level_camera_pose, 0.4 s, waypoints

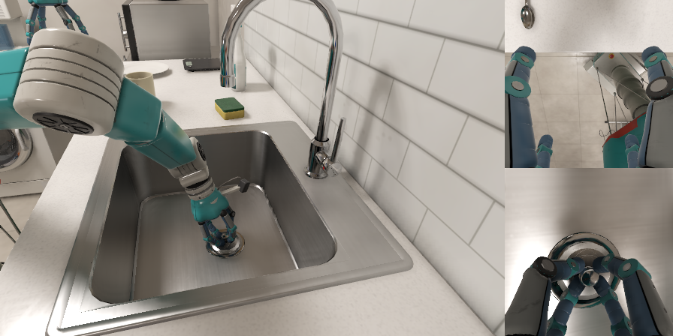R -53 519 501, 36 93 -11, -56 12 -82, 16, tips 0 -15 123, 15 0 123, 0 14 123, -13 0 121. L -511 161 870, 0 100 0, 85 0 -52, 126, tips 0 73 123, 73 0 123, 0 -73 123, -73 0 123. Camera 540, 1 55 84, 100 -2 0
R487630375536593489444512418016t500500500i500500500m500500500r500500500 L372540467500600500585500448126t500500500i500500500m500500500r500500500

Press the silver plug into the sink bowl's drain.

R487630375536593489444511418020t500498500i503500500m500502500r498500500 L373540467
